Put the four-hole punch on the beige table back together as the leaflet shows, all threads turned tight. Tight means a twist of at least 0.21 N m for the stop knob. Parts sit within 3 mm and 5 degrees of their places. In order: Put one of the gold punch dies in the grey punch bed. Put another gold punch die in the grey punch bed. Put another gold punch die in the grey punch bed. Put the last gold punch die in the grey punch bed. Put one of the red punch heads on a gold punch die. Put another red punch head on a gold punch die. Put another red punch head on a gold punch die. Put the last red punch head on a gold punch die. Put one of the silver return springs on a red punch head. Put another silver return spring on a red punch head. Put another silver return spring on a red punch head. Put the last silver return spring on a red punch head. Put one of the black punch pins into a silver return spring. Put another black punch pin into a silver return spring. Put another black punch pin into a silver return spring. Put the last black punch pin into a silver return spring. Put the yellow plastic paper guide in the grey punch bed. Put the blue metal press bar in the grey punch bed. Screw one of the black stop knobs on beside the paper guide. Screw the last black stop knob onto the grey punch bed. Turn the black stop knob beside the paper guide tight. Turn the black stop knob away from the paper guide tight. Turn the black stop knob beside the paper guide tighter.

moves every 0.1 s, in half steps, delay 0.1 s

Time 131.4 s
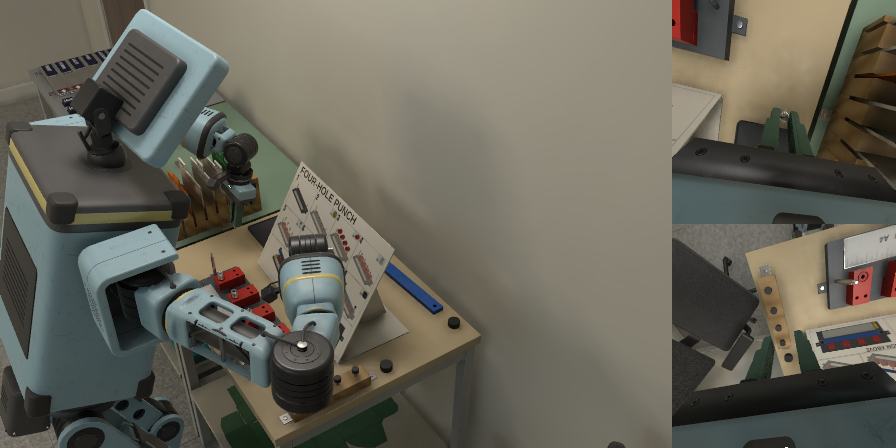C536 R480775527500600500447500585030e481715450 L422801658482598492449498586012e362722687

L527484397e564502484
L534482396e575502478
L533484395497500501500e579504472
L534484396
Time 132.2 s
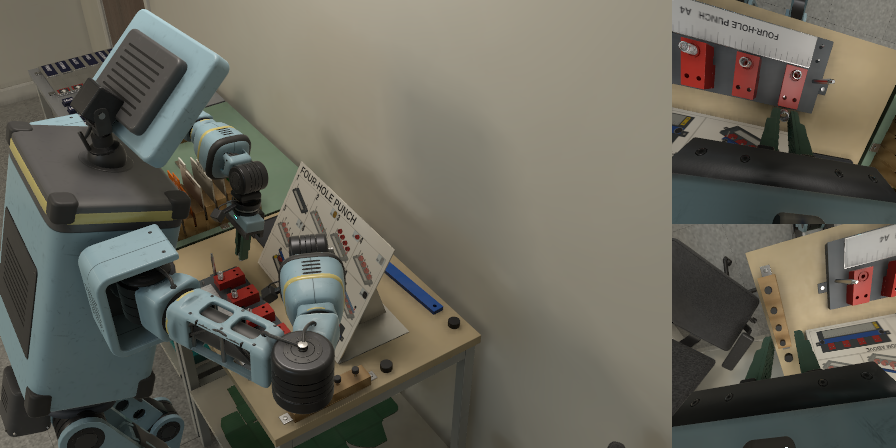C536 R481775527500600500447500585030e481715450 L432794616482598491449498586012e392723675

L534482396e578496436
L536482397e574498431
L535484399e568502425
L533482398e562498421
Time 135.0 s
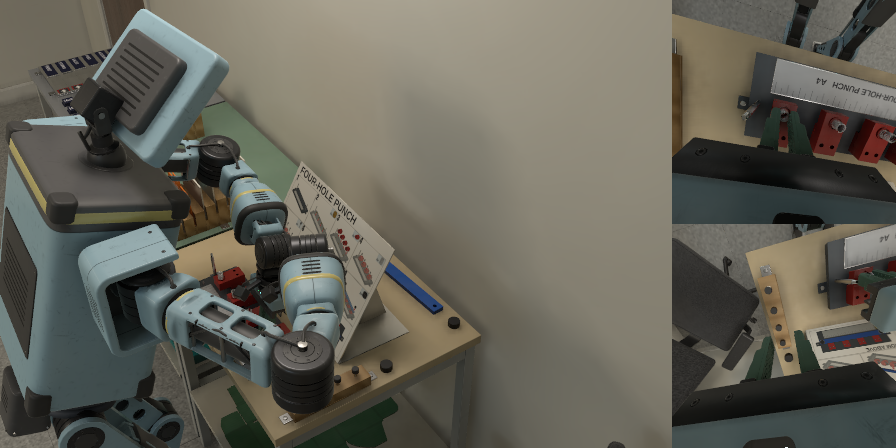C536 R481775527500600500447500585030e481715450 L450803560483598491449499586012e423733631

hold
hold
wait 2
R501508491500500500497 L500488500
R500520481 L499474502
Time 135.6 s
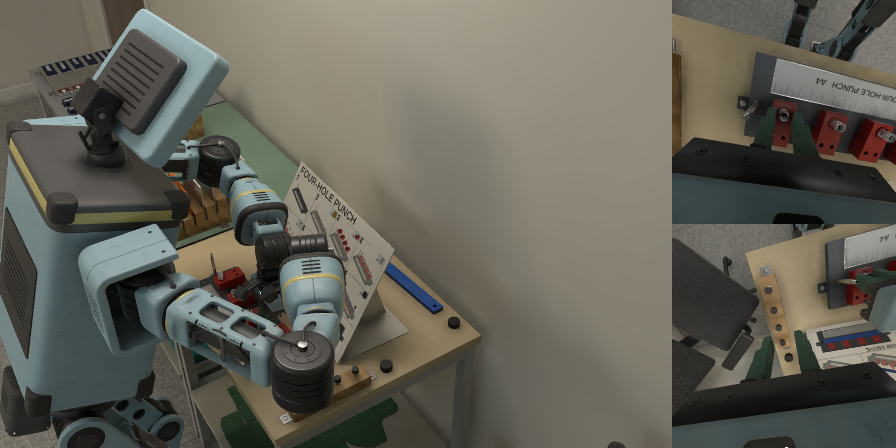C536 R481775527500600500447500585030e481715450 L450803560482598492449498586022e424733631

R498544473 L493456512
R499566471 L485444528e493462541
R501580479 L471452557502500497500
R500580493 L459470581503500495508
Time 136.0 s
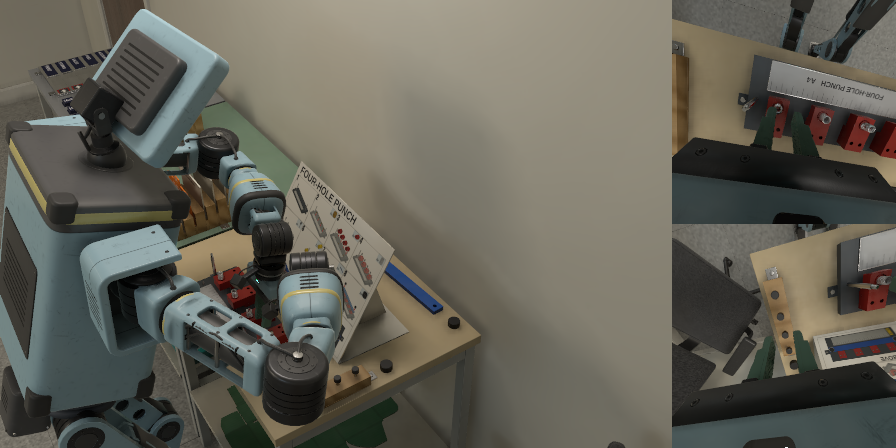C536 R480782522500600500447500585027e478718445 L449797561482598491449498586022e423728635

R500560500 L454480592503500495500
R499538502 L452484592503500495500
R500518500 L453484591503500495500e440472581
L453484591505500496500
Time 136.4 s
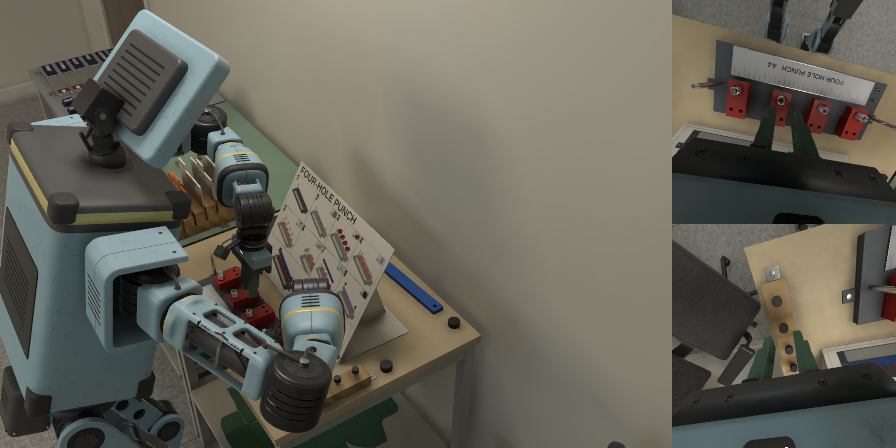C536 R480797521500600500447500585027e478722446 L441790579486599493449499586022e414723654

L453482591505500496500
L452484592503500495500
L453482593503500495500
L453484591505500496500e409476559
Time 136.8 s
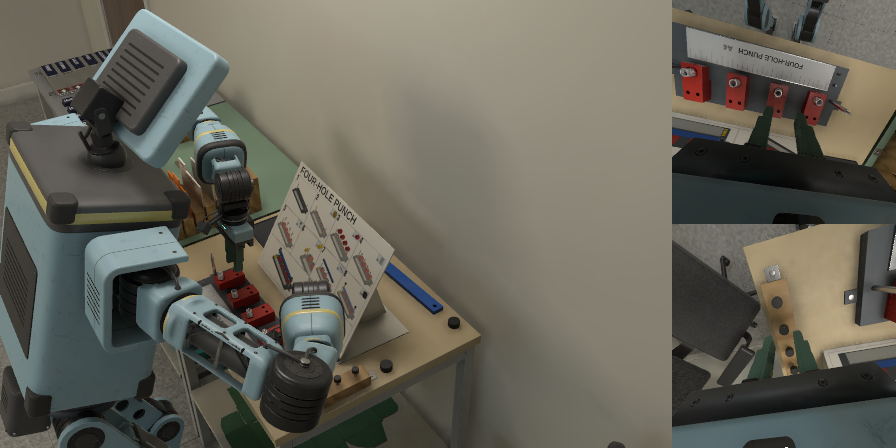C536 R480798520500600500447500585027e478722446 L429786601491600496449499586030e398718671

L454484589505500496500e403476553
L453482591503500495500e393480546
L453482591503500495500e387484540
L453482591505500496500e387488530
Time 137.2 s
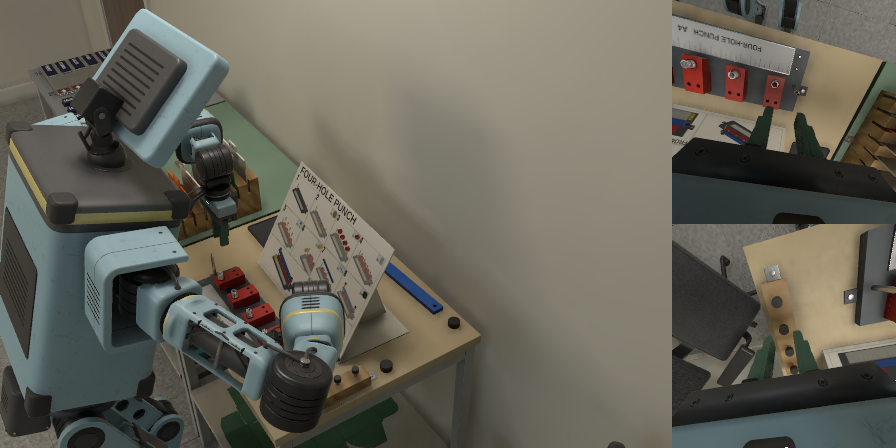C536 R480798520500600500447500585027e478722446 L419782621495600498449499586030e376713683

L453484591505500496500e383492521
L454482589503500495500e377492512
L458484582503500495500
L464486572504500498500
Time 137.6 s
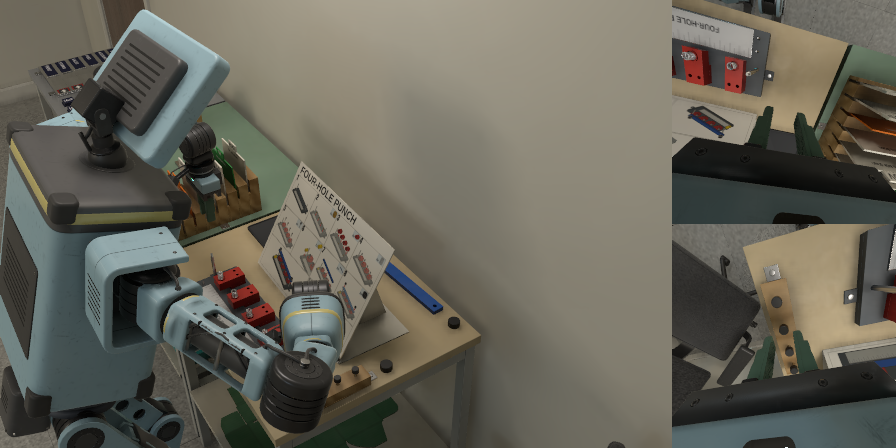C536 R480798521500600500447500585027e478722446 L410778638498600500449499586030e350711689

L474492552503500499500
L484494533503500499500
L492496516
hold
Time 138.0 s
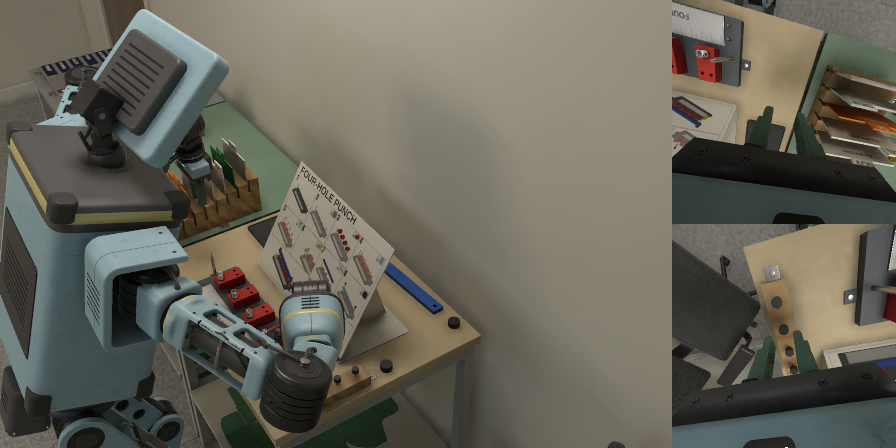C536 R480798521500600500447500585027e478722446 L403776652500600502449499586030e335712688

L500500500500500500500
hold
R500502500
R500508500
R500518500
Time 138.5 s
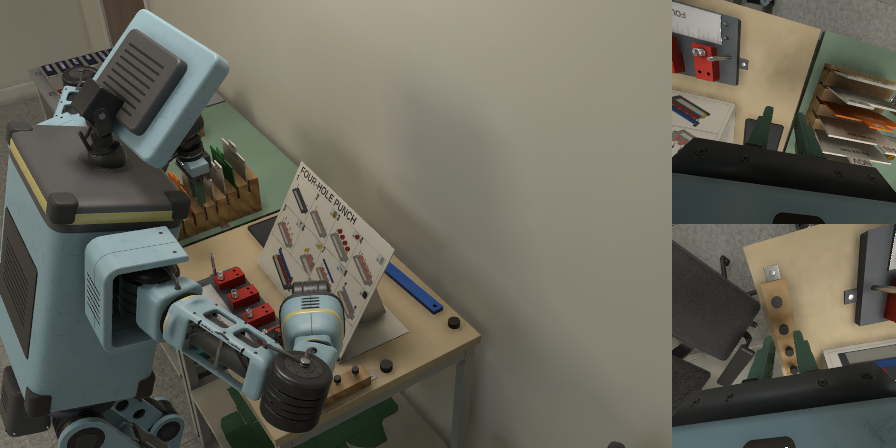C536 R480798521500600500447500585027e478722446 L403775653501600502449499586030e334712688

R501532498
R501540498
R500534500
R500524500
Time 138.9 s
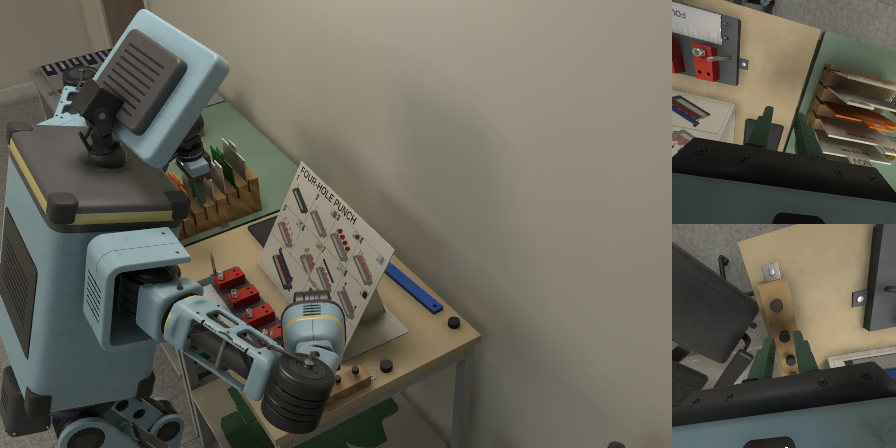C536 R481804520500600500447500585027e479724447 L403775653500600502449499586030e334712688

R500512500
hold
R500500500
R500500500500500500473
hold
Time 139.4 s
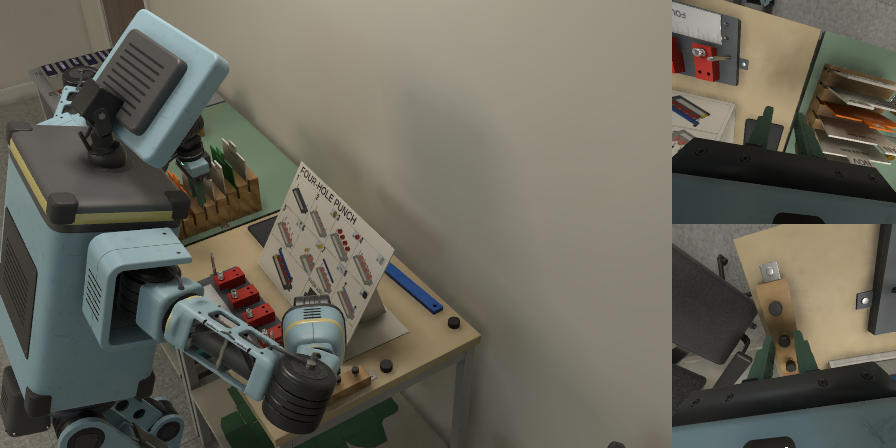C536 R480807520500600500447500585027e479725448 L403775653501600502449499586030e334712688

hold
hold
hold
hold
R500488500
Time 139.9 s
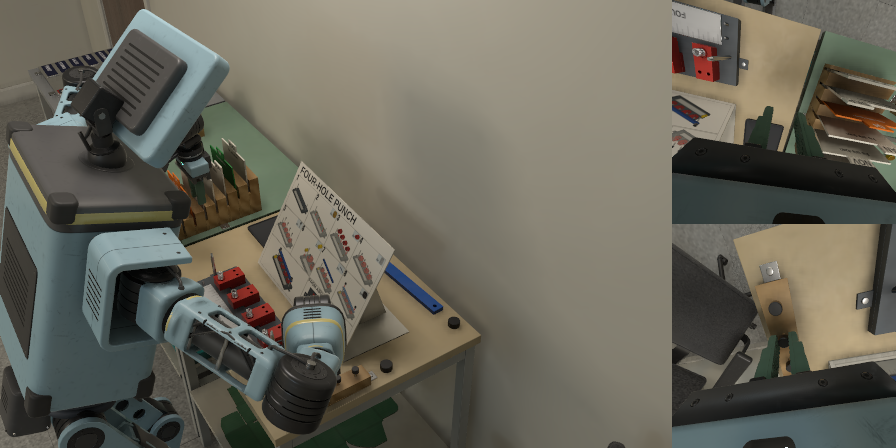C536 R480807520500600500447500585015e479725448 L403775653500600502449499586030e334712688

R500472500
R500454500
R497440501
R494422506e499470494
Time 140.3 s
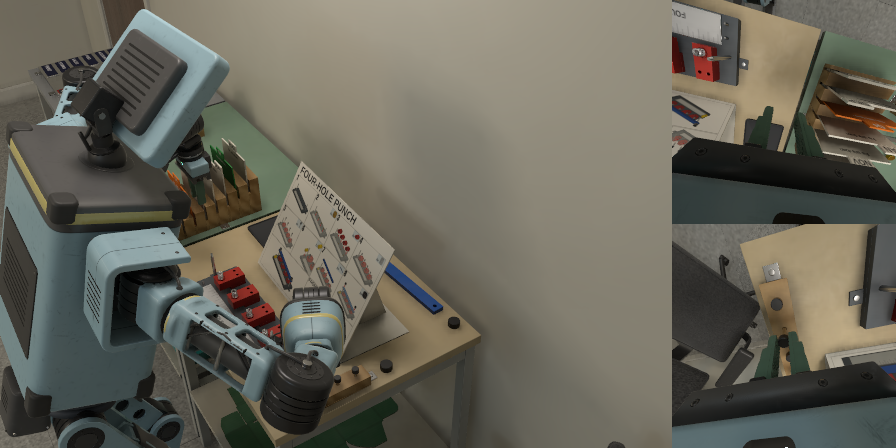C536 R480800520500600500447500585015e479724447 L403775653500600502449499586030e334712688

R488410516
R474418538
R456436560499500502500
R446464575
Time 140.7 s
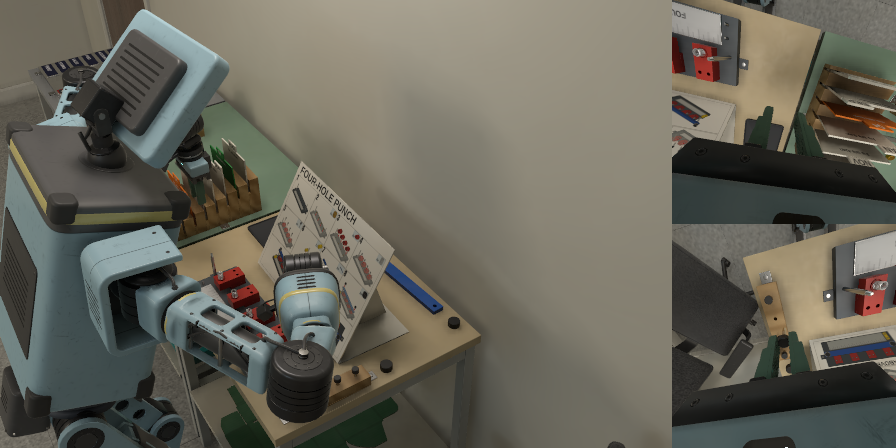C536 R476783526500600500447500585015e480718448 L403775653500600502449499586030e334712688

R441486583
R439498587e550504621
R436500587
R436502587
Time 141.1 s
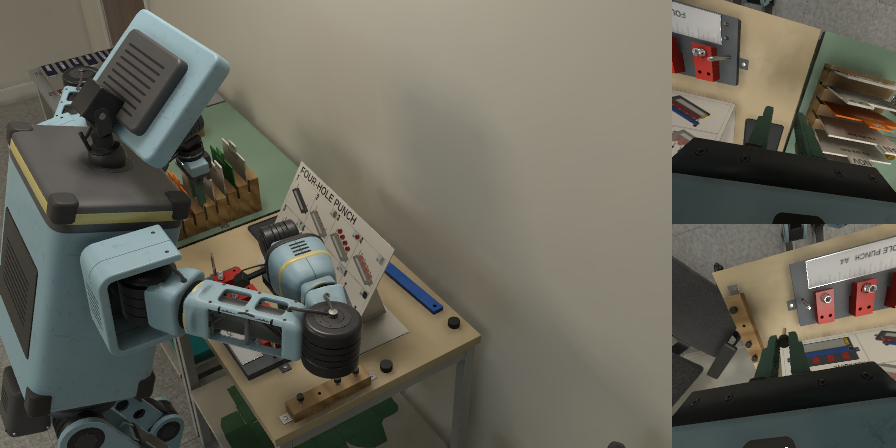C536 R464779544500600499447501585015e492719470 L403775653500600502449499586030e334712688

R436502587
R438502588500500500500
R438502588
R437502586e487504622
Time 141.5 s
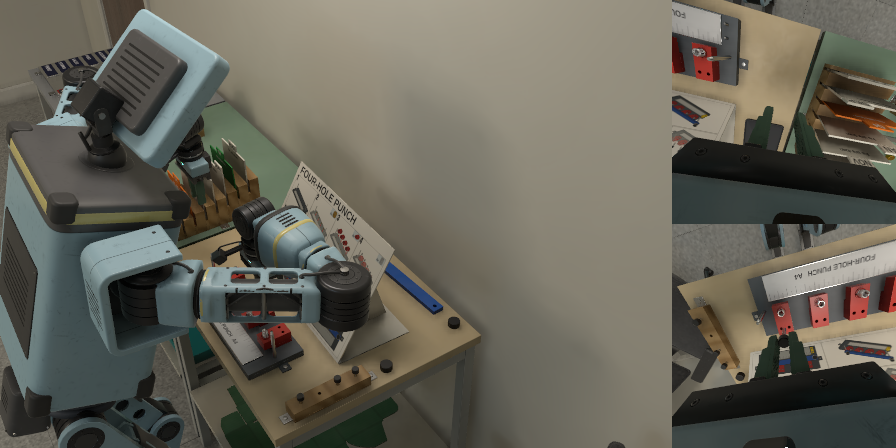C536 R452780561500600499447501585015e497721498 L403775653500600502449499586030e334712688

R437502586e476502617
R437500586e468504612
R436500587e461506608
R437502586e455506602
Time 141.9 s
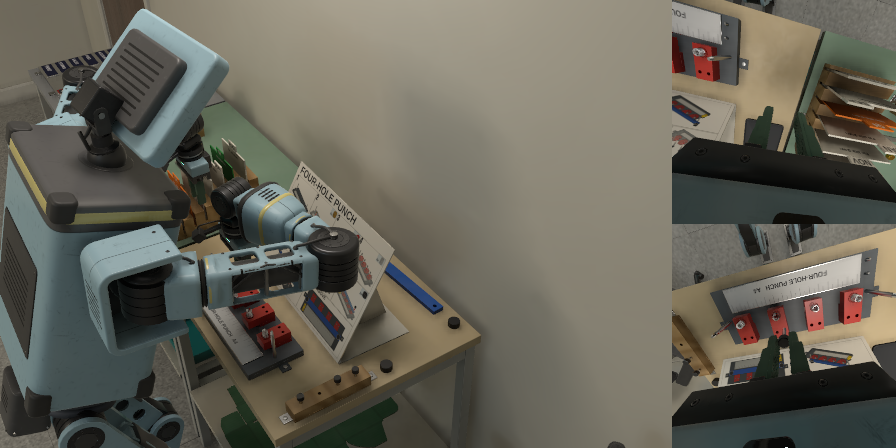C536 R437780582500600499447501585015e492722525 L403775653500600502449499586030e334712688

R439502587e448506595
R439500587e443504587
R441506583e440506581
R451528566e449516558
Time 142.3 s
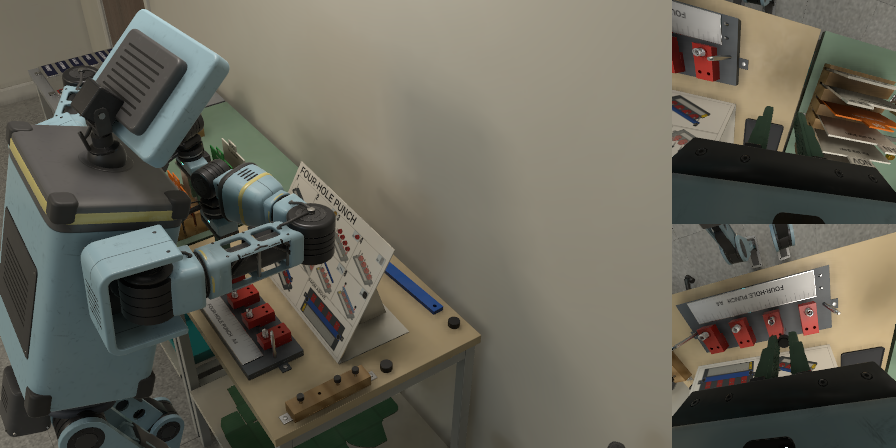C536 R423780601500600499447501585015e481723546 L403775653500600502449499586030e334712688

R470546545
R486542522
R497530505
R500516500
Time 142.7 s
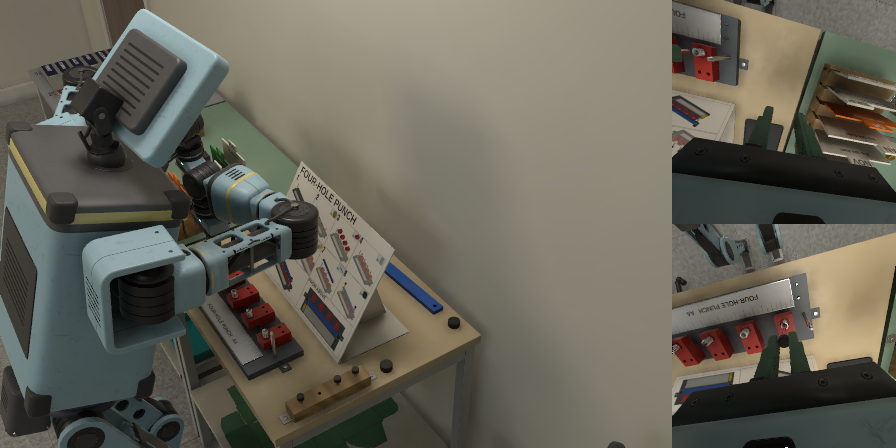C536 R418788609500600499447501585015e472728555 L403775653500600502449499586030e334712688

R501510498
hold
R502502501
hold
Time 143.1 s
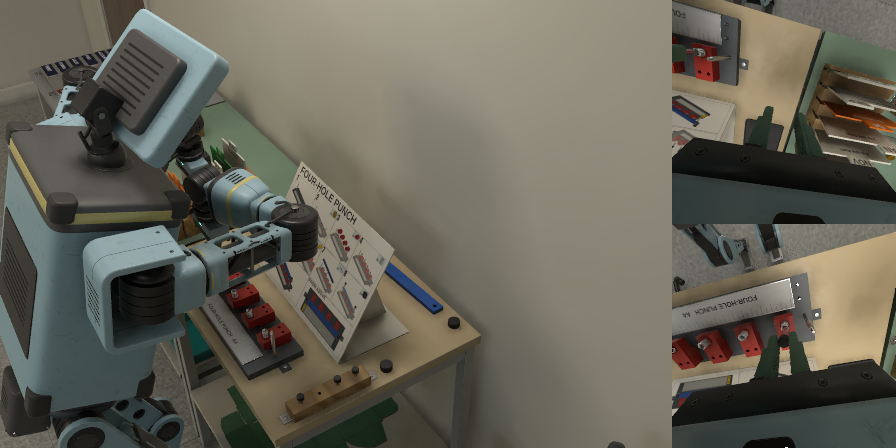C536 R418790609500600499447500585015e472729555 L403775653500600502449499586030e334712688

R500500500
hold
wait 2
R502506501
R502510501501500498500
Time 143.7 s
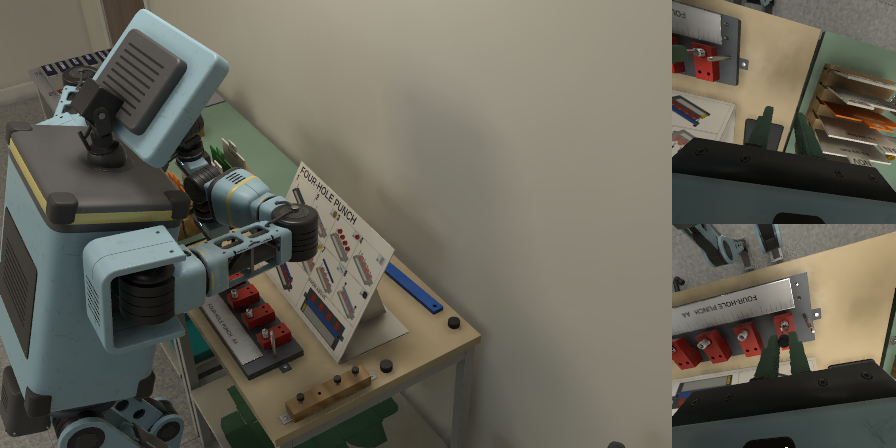C536 R418790609500600499447500585015e472729555 L403775653501600502449499586030e334712688

R502514501
R500516500
R500520500
R500524500
